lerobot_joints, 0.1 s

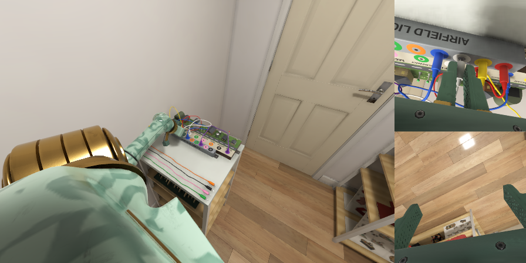R joints 17 140 -10 122 162 -87 39, 293 -399 420, 0 0 -100, 0 100 0, 110. L joints -5 35 27 92 58 -72 13, 418 585 61, 59 18 -79, -26 96 2, 11. Torso joints 417. Base. Head 50 42. Camera 94 64 621, 48 57 -67, 77 -64 0
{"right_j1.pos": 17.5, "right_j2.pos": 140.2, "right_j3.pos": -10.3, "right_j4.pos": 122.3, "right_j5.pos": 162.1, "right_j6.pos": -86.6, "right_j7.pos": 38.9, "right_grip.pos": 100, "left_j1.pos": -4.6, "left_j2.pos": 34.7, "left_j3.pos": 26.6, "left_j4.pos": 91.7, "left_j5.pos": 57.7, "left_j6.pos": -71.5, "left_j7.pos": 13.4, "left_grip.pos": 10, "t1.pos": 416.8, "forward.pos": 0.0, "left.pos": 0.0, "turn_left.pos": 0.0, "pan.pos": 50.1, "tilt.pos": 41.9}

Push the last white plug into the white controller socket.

{"right_j1.pos": 17.1, "right_j2.pos": 140.4, "right_j3.pos": -9.9, "right_j4.pos": 122.2, "right_j5.pos": 162.2, "right_j6.pos": -86.5, "right_j7.pos": 39.0, "right_grip.pos": 100, "left_j1.pos": -4.1, "left_j2.pos": 34.2, "left_j3.pos": 25.7, "left_j4.pos": 89.1, "left_j5.pos": 56.9, "left_j6.pos": -69.2, "left_j7.pos": 11.4, "left_grip.pos": 0, "t1.pos": 416.6, "forward.pos": 0.1, "left.pos": 0.0, "turn_left.pos": 0.0, "pan.pos": 50.1, "tilt.pos": 41.9}
